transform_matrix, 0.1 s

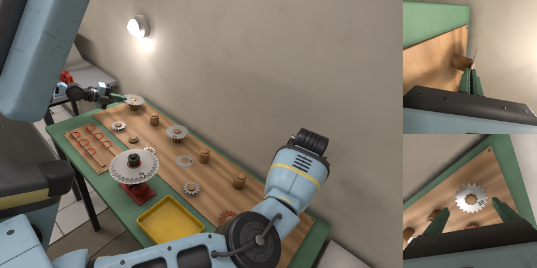R 661 -377 92, -1 1 -100, -34 -94 -1, 99. L 618 434 64, 89 -32 -34, 32 -12 94, 4. Base. Camera 139 -455 652, 61 49 -62, 69 -72 10
right matrix: 0.941 -0.337 -0.005 0.661 -0.337 -0.941 0.013 -0.377 -0.009 -0.010 -1.000 0.092; gripper: 0.099
left matrix: 0.339 0.318 0.886 0.618 0.941 -0.118 -0.317 0.434 0.003 0.941 -0.339 0.064; gripper: 0.004
base: 0.000 0.000 0.000

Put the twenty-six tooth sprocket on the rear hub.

right matrix: 0.942 -0.337 -0.004 0.661 -0.337 -0.941 0.012 -0.377 -0.008 -0.010 -1.000 0.092
left matrix: 0.343 0.350 0.872 0.617 0.939 -0.127 -0.318 0.434 -0.001 0.928 -0.373 0.069; gripper: 0.000
